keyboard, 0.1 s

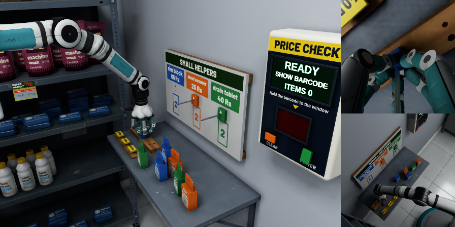R -151 616 1207, 1 100 0, 88 -1 48, 22, tips 0 -19 146, 17 -6 147, 11 15 146, -12 15 147, -18 -6 146. Base. Camera 663, -1 40 92, 100 3 0

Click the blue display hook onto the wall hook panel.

> x9
